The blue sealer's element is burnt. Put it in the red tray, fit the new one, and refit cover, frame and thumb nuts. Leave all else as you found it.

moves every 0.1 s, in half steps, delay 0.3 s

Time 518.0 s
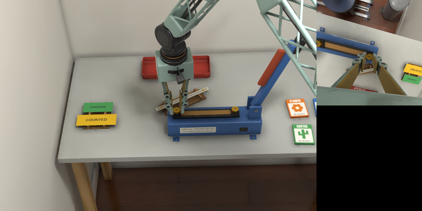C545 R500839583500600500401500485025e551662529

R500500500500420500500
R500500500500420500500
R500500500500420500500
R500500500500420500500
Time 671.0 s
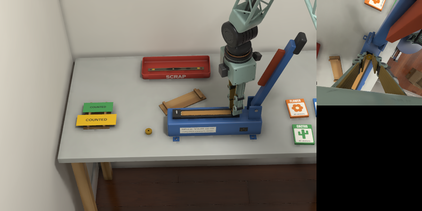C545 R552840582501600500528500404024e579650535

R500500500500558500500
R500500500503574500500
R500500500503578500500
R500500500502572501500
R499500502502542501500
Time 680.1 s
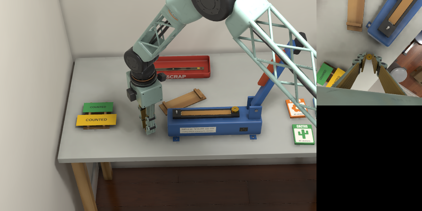C545 R474856578500600501548501412024e531680528

R521450503498436499500
R526458504498438499500
R530462505500438497500
R536468507500438497500
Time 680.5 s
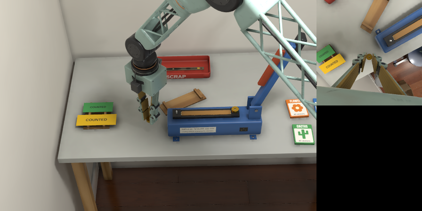C545 R476843578499600501581501441024e537671525

R540472508498438499500
R546482508498440499500
R550488506500442497500
R553496509500444497500
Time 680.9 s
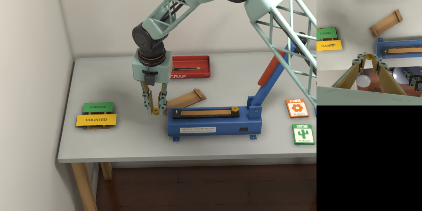C545 R483835579499600501599501485024e543664524

R553506509498448496500
R542514507498462499500
R526518504498476499500
hold
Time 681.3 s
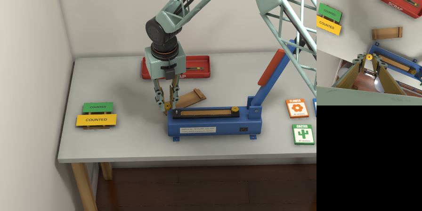C545 R494832581499600501595500530024e550659525

R502504501
R500500500501500498500
hold
hold
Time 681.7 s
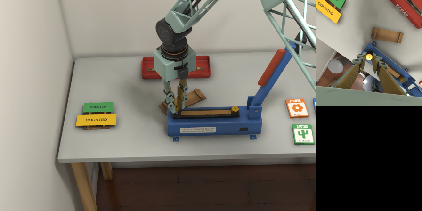C545 R500835582500600499587501549024e553660528

hold
hold
R499500502499500502500
R500500503
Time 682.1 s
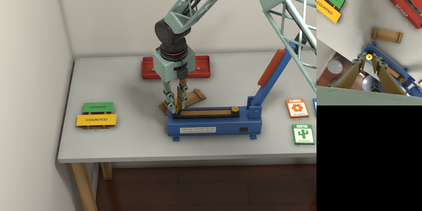C545 R500835582500600500587500549024e552660527

hold
R500500500
R500504500
R500508500
R500510500
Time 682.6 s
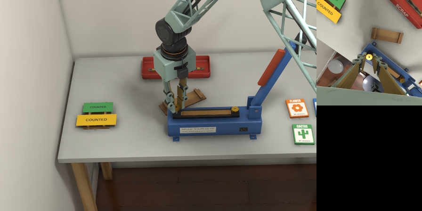C545 R500835582500600499587501549024e552660528

R500510500
R500510500
R500510500
R500508500
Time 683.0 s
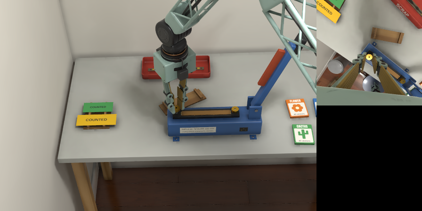C545 R500836582500600499587501549024e552661528

R500506500
hold
R500500500
hold
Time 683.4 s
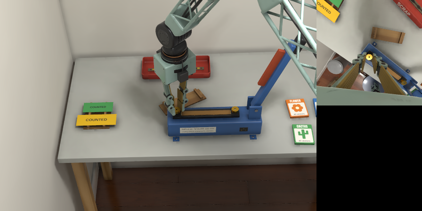C545 R500839582500600499587501549024e551662529

hold
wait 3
R500500500500532500500
R500500500500566500500
R498500499500576500500
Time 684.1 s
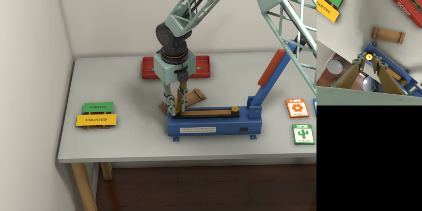C545 R500839582500600500587501549024e551662529

R498500499500576500500
R498500499500578500500
R500500500500580500500
R500500500500580500500
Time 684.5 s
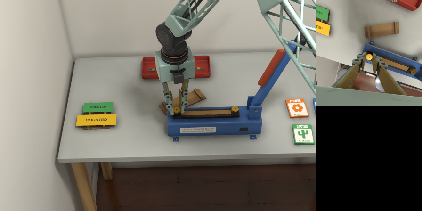C545 R500839582500600500599500512024e551662529

R498500499500580500500
R498500499500580500500
R498500499500578500500
R499500502499578502500
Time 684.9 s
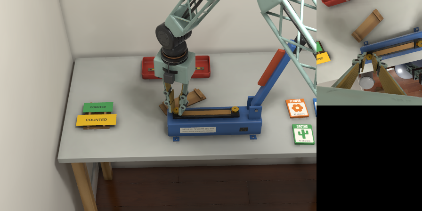C545 R500839582500600500588500453024e551662529

R499500502499580502500
R497500500500580500500
R497500500500578500500
R497500500500578500500
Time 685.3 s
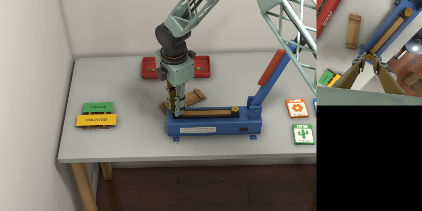C545 R500839582500600500545500411024e551662529

R499500502500580503500
R497500500502580501500
R499500502500580500500
R497500500500578500500
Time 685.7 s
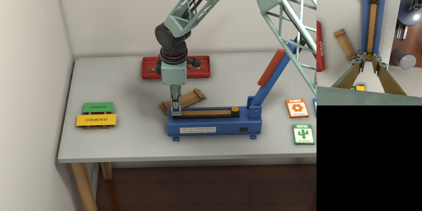C545 R500839582500600500486500401024e551662529

R499500502500578503500
R499500502502580501500
R499500502500580500500
R497500500499578502500
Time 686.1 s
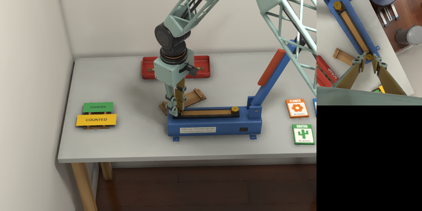C545 R500839582501600500431500427024e551662529

R499500502500578503500
R499500502500580500500
R499500502500580500500
R499500502500578500500
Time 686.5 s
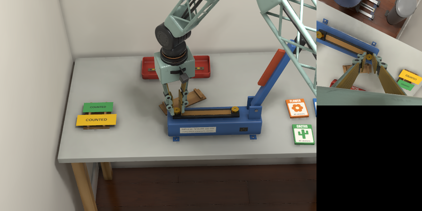C545 R500839582500600500402500480024e551662529

R499500502502578501500
R500500500502580501500
R499500502500580500500
R499500502499580502500
